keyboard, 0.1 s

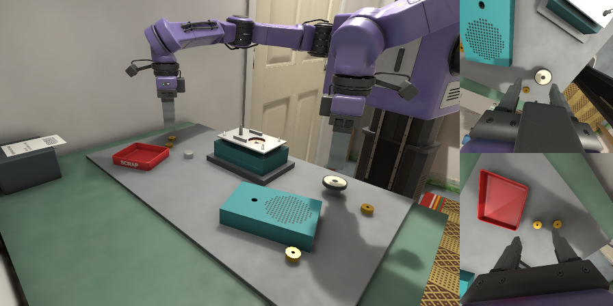R -163 230 713, 0 100 0, -19 0 98, 62. L 215 219 471, 1 100 -1, 43 0 90, 59. Base. Camera 325, 1 42 91, 100 -2 0

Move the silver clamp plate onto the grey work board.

R> d3 r10 s1 e4 z13 L> a17 r5 w17 e2 z23
